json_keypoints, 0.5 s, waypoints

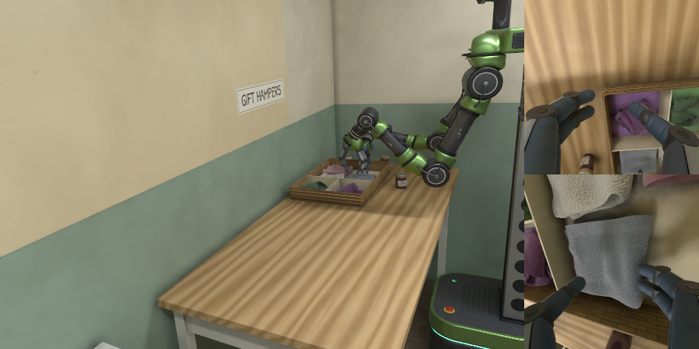R 604 -66 852, 0 38 -93, -2 -93 -38, 66, tips 0 -43 145, 12 41 147, -12 41 147. L 546 297 967, 0 1 -100, 98 -21 0, 43, tips 0 31 145, 12 -29 147, -12 -29 147. Base. Camera 50 1968 1500, 47 -83 -29, -88 -47 -8
{"right": {"points": [603.9, -111.2, 963.0, 605.3, -26.1, 868.1, 603.6, -106.2, 835.6], "thumb": [0.0, -42.5, 145.4], "index": [11.5, 41.2, 146.6], "middle": [-11.5, 41.0, 146.8]}, "left": {"points": [546.5, 296.3, 1087.4, 576.9, 290.5, 967.3, 515.4, 303.5, 967.5], "thumb": [0.0, 30.6, 145.4], "index": [11.5, -29.4, 147.0], "middle": [-11.5, -29.2, 146.9]}, "base": [0.0, 0.0, 0.000]}

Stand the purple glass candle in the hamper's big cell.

{"right": {"points": [604.4, -95.4, 1043.4, 605.6, -22.4, 938.7, 603.9, -106.3, 916.2], "thumb": [0.0, -42.6, 145.5], "index": [11.5, 41.2, 146.5], "middle": [-11.5, 41.5, 146.7]}, "left": {"points": [546.6, 296.3, 1087.4, 576.8, 290.5, 967.3, 515.7, 303.4, 967.5], "thumb": [0.0, 30.7, 145.3], "index": [11.5, -29.3, 147.1], "middle": [-11.5, -28.9, 146.9]}, "base": [-0.2, 0.2, 0.000]}
